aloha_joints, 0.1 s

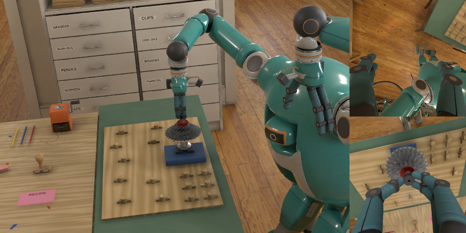R joints 65 111 -35 132 112 -82 -16, 339 -332 196, 3 6 -100, 46 88 7, 13, tips 0 -15 144, 12 16 146, -12 14 146. L joints 28 137 28 96 -36 112 -56, 302 319 470, 0 0 -100, 0 -100 0, 126, tips 0 75 145, 12 -74 147, -12 -74 147. Torso joints 436. Base. Camera 1024 1226 1092, -34 -81 -47, -90 42 -7
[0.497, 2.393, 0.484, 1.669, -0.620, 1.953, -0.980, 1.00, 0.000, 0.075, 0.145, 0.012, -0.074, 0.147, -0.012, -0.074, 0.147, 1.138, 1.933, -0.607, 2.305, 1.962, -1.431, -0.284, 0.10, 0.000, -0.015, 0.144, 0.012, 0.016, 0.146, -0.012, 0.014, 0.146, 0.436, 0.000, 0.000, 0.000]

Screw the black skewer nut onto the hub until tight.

[0.497, 2.393, 0.484, 1.669, -0.620, 1.953, -0.980, 1.00, 0.000, 0.075, 0.145, 0.012, -0.074, 0.147, -0.012, -0.074, 0.147, 1.127, 1.935, -0.584, 2.326, 1.944, -1.432, 0.248, 0.00, 0.000, 0.008, 0.133, 0.012, -0.004, 0.138, -0.012, -0.004, 0.138, 0.436, 0.000, 0.000, 0.000]
